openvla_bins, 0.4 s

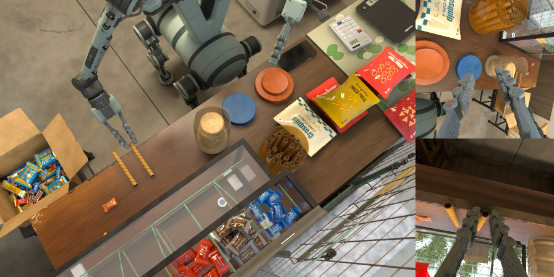R -269 8 1091, 42 77 48, 81 -56 18, 18. L 199 -241 935, -26 81 53, -33 44 -83, 40. Camera 1050, -1 -33 -94

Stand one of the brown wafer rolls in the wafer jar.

129 131 130 128 129 129 30 128 128 128 128 128 128 87
